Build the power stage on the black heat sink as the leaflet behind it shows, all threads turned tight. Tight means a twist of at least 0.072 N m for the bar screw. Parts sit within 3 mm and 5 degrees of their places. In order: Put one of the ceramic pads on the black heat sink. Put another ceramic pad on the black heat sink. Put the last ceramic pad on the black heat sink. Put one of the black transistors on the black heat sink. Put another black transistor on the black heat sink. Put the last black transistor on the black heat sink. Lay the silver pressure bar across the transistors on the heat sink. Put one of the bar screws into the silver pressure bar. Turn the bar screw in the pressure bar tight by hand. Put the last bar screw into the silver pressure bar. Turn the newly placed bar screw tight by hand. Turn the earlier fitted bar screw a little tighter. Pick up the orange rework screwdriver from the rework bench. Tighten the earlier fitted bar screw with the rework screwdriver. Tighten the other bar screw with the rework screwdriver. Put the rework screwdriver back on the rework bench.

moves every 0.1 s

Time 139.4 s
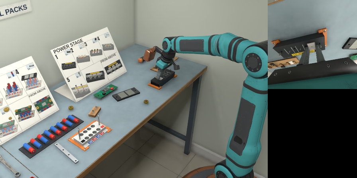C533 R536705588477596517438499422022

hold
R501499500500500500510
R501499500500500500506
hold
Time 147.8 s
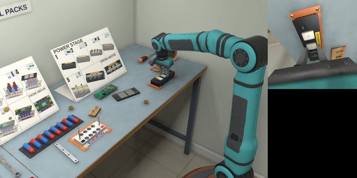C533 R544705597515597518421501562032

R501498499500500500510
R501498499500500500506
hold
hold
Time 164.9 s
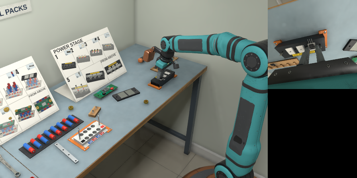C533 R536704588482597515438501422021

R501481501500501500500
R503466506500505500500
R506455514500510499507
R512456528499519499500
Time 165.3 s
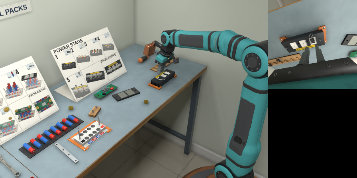C533 R537695590483597516434501425021

R517463541500526500500
R520475552500532502500
R521484555501535503500
R521491555501537504500
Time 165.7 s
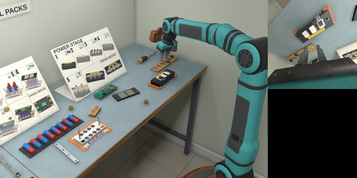C533 R543684607488597520411499454028

R521496554502538505500
R521499553501538505500
R520501552499538504500
R520505553498537501500
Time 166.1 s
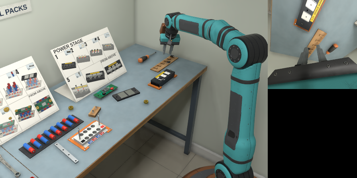C533 R550683626493597525400493500028

R520511553497537499500
R520521552498537496500
R519530549499536495500
R515540539500531494500
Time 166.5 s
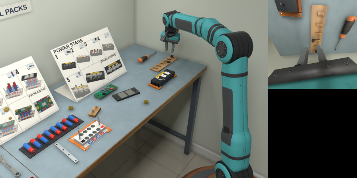C533 R557690645507597521411497545028

R511545528501525495500
R506541515501516496500
R504531506501508498500
R502517501
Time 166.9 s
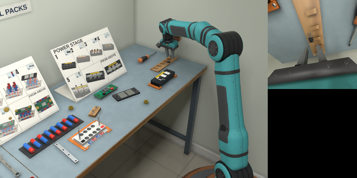C533 R559705653517597519424500565028

hold
hold
hold
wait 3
R501505499
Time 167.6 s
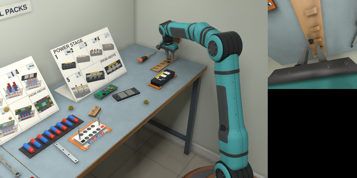C533 R560707653517597519424500565028

R501511499
R501513499
R500509499
R500504499
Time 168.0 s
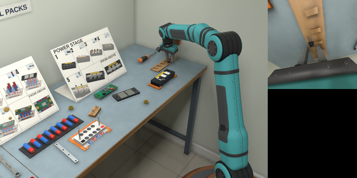C533 R560711653517597519424500565028

hold
hold
R501499499501500500482
hold
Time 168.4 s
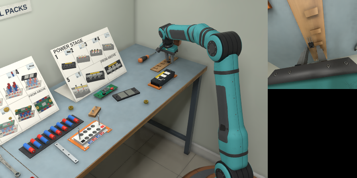C533 R560712653517597520424500565021

hold
hold
hold
R501498500500500500494
hold
hold
R501499499
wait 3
R500492499
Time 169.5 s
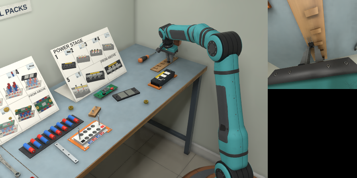C533 R560712653517596520424500565015

R500483498
R499468494499497501500
R497456487499492501500
R493451476498482502500
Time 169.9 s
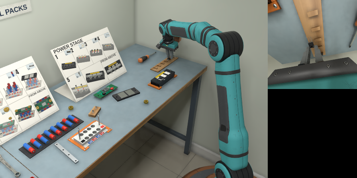C533 R559703652516597520422500562015

R490452467498474503500
R489460462498469503500
R489468462499468503500
R489478466500470502500
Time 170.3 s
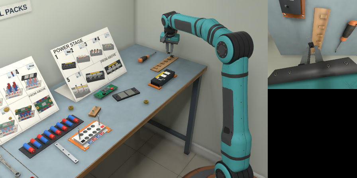C533 R555688639506597522405499531015

R489485468500473502500
R489491466500472501500
R488495462500469500500
R487498458500466499500
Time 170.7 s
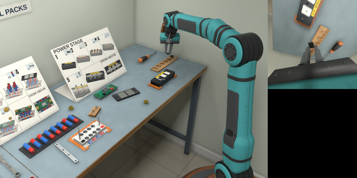C533 R551684627497597522400498494015

R486499457500466499500
R486502456501466499500
R486504455501466500500
R486510455501467501500
